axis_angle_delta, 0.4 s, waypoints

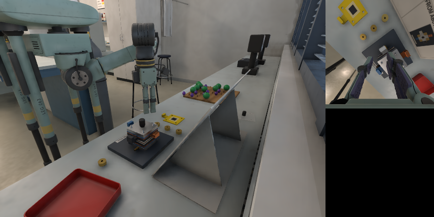R 590 55 141, 0 0 -100, 80 -60 0, 36. Base. Camera 953 -372 386, -52 75 -42, 82 57 -1

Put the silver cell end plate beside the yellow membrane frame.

position: 1.5 -5.6 0.3; rotation: -0.02 0.02 -1.00 8.4; gripper: 3.3
base: 0.0 0.0 0.0
